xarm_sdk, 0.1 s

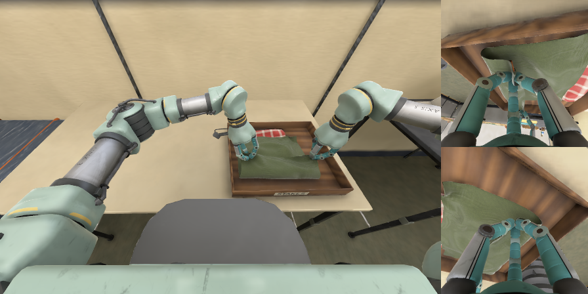R 440 -364 78, 0 1 -100, -100 0 0, 0, tips 0 -8 148, 5 6 148, -6 5 148. L 446 -107 74, -17 -31 -94, 91 32 -27, 3, tips 0 5 148, 9 -8 148, -9 -8 149. Base. Head 0 50. Camera 103 -3 532, 64 0 -77, 0 -100 0
right.set_servo_cartesian([440.1, -364.4, 77.8, -179.8, 0.3, -90.2])
right.set_gripper_position(0)
right.move_thumb(0.0, -7.7, 148.0)
right.move_index(4.7, 5.5, 148.3)
right.move_middle(-6.0, 5.4, 148.2)
left.set_servo_cartesian([445.8, -106.8, 73.9, -164.1, 13.2, 113.3])
left.set_gripper_position(18)
left.move_thumb(0.0, 5.1, 148.2)
left.move_index(8.6, -7.5, 147.9)
left.move_middle(-8.6, -8.3, 149.1)
base.move(0.0, 0.0, 0.0)
head.move(-0.1, 49.9)

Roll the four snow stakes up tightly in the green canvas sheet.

right.set_servo_cartesian([443.5, -364.6, 72.9, -179.6, 0.3, -90.3])
right.set_gripper_position(34)
right.move_thumb(0.0, 7.4, 140.3)
right.move_index(-12.0, -6.7, 136.5)
right.move_middle(9.8, -5.9, 136.7)
left.set_servo_cartesian([448.1, -106.8, 72.7, -164.1, 13.2, 113.3])
left.set_gripper_position(0)
left.move_thumb(0.0, -5.2, 143.2)
left.move_index(0.2, 0.1, 142.8)
left.move_middle(1.7, 1.3, 142.2)
base.move(0.0, 0.1, 0.0)
